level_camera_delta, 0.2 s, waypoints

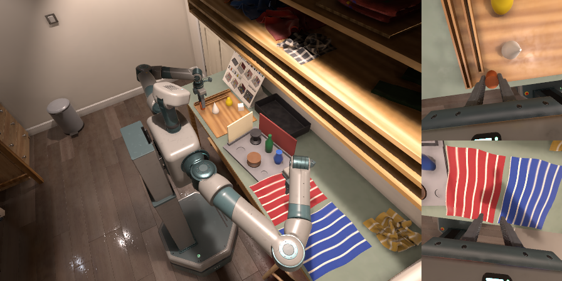R 256 1131 604, 0 100 0, 44 0 -90, 49. L -204 1255 1455, 0 100 -1, 44 -1 -90, 35. Base. Camera 1318, -8 75 66, 99 11 0

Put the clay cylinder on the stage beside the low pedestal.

R500500500500500500500 L503450496500500500495
